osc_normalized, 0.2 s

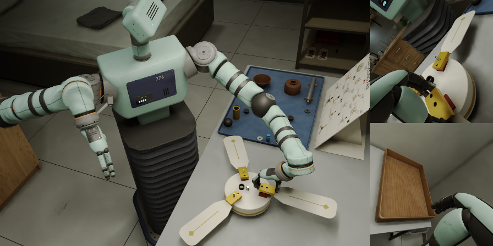R 470 -241 1231, 0 0 -100, 100 0 0, 81, tips 13 -10 103, 18 89 104, 3 90 105. L 534 250 906, 3 -1 -100, 72 69 2, 49, tips 12 -7 105, 18 -69 105, 3 -69 105. Base. Camera 1167 -215 1938, -71 21 -67, 37 92 -10

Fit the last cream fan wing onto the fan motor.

[0.001, -0.002, -0.001, 0.000, 0.000, 0.000, -1.00, 0.000, 0.000, 0.000, 0.000, 0.000, 0.000, 0.000, 0.000, 0.000, 0.001, -0.001, -0.008, 0.000, 0.000, 0.000, 0.15, 0.000, 0.000, 0.000, 0.000, 0.000, 0.000, 0.000, 0.000, 0.000, 0.000, 0.000, 0.000]
